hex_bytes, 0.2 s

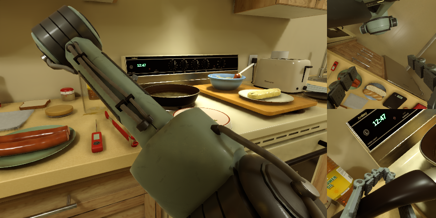R -176 193 851, -10 7 99, 67 74 2, 29. L -244 -108 -1, 0 100 0, -38 0 -93, 116. Camera 252, 0 33 94, 100 0 0

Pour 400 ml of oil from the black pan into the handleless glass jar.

8397C481182A85080FCA3800800800800800800000
